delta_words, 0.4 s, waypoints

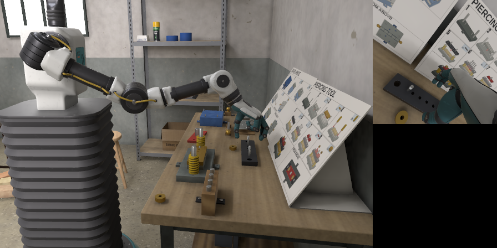R 223 339 992, 0 100 0, 99 0 -16, 68, tips 15 5 125, 24 88 126, 6 88 125, -10 40 66, -21 39 60. Base. Camera 411, 0 28 96, 100 1 0

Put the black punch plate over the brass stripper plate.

R right 2 down 56 near 1 open 1t500500500m500500500r500500500l500500500 B500500500
